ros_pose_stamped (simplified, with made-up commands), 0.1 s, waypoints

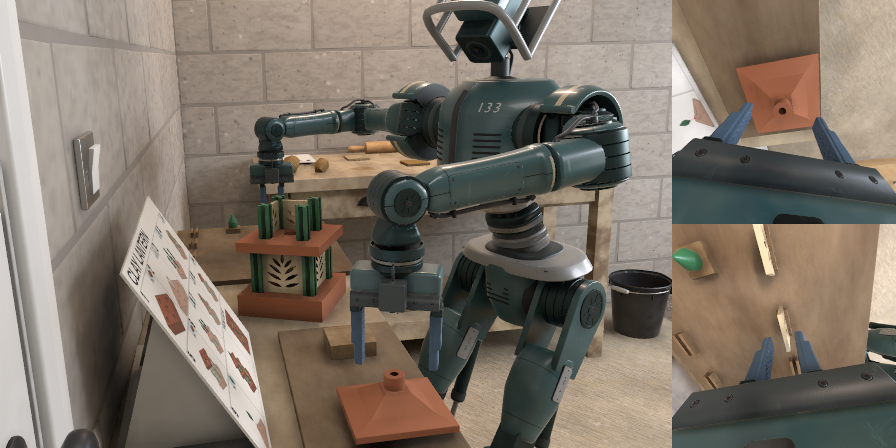R 284 -532 98, 1 -1 -100, -91 42 -1, 30. L 589 351 104, 1 0 -100, -68 73 -1, 84. Base. Camera 1089 965 479, -54 -81 -24, -83 56 -3
right_pose: {position: {x: 0.2835, y: -0.5321, z: 0.0976}, orientation: {x: -0.541, y: 0.841, z: -0.006, w: 0.000}}
right_gripper: {position: 0.0303}
left_pose: {position: {x: 0.5895, y: 0.3506, z: 0.1036}, orientation: {x: -0.368, y: 0.930, z: -0.003, w: 0.003}}
left_gripper: {position: 0.0845}
base: {forward: 0.0000, left: 0.0000, turn_left: 0.000}

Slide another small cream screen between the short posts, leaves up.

right_pose: {position: {x: 0.2835, y: -0.5321, z: 0.0826}, orientation: {x: -0.545, y: 0.838, z: -0.005, w: 0.002}}
left_pose: {position: {x: 0.5895, y: 0.3507, z: 0.1037}, orientation: {x: -0.368, y: 0.930, z: -0.003, w: 0.003}}
base: {forward: -0.0002, left: -0.0002, turn_left: 0.000}
